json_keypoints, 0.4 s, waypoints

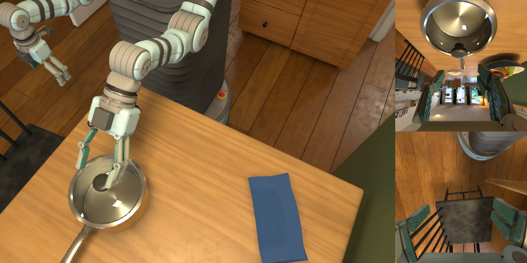R 454 -212 746, 0 0 -100, 0 100 0, 120. L 683 238 948, 76 3 -65, -4 100 1, 70. Camera 786 533 1535, -42 -24 -88, -49 87 -1
{"right": {"points": [454.2, -212.0, 866.1, 454.1, -282.1, 746.2, 454.1, -142.1, 746.1]}, "left": {"points": [590.9, 233.8, 1025.7, 680.8, 282.6, 948.6, 684.2, 192.9, 948.0]}}

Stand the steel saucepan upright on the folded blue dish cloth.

{"right": {"points": [454.1, -212.1, 866.2, 454.1, -282.1, 746.2, 454.1, -142.1, 746.2]}, "left": {"points": [595.7, 230.9, 970.7, 685.6, 279.5, 893.5, 688.9, 189.8, 893.0]}}
